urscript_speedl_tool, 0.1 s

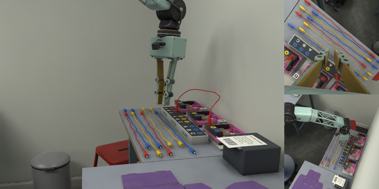R 82 266 1129, -8 99 -7, -66 0 75, 20. Base. Camera 385, 0 21 98, 100 0 0

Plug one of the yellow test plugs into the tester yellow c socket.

speedl(in_tool([0.098, -0.112, 0.037, 0.26, 0.79, -0.83]), a=5)
rq_move(226)
set_base([0.000, 0.000, 0.00])
